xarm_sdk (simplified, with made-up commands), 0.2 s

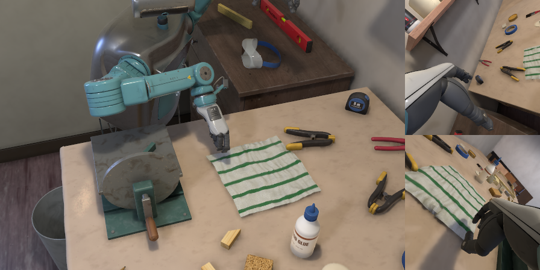R 486 -333 41, 2 -2 -100, 71 -71 3, 13, tips 18 27 106, 17 67 108, 6 43 74. L 534 -6 354, 0 0 -100, -100 0 0, 96, tips 15 12 123, 21 -106 124, 4 -106 125. Camera 784 -1177 902, -28 68 -67, 93 38 -1
right.set_servo_cartesian([485.5, -333.4, 40.9, 178.0, 0.0, 44.9])
right.set_gripper_position(112)
right.move_thumb(17.6, 27.3, 106.4)
right.move_index(17.5, 66.7, 107.6)
right.move_middle(6.4, 43.2, 74.2)
left.set_servo_cartesian([534.1, -5.5, 353.6, 180.0, 0.0, -90.1])
left.set_gripper_position(850)
left.move_thumb(15.2, 12.0, 123.1)
left.move_index(21.2, -105.7, 124.2)
left.move_middle(4.1, -106.2, 125.3)

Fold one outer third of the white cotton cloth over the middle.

right.set_servo_cartesian([475.6, -346.1, 40.9, 178.0, 0.2, 44.8])
right.set_gripper_position(110)
right.move_thumb(17.5, 27.9, 106.4)
right.move_index(17.8, 66.6, 108.2)
right.move_middle(6.3, 43.2, 74.8)
left.set_servo_cartesian([533.9, -5.6, 353.6, 180.0, 0.0, -90.0])
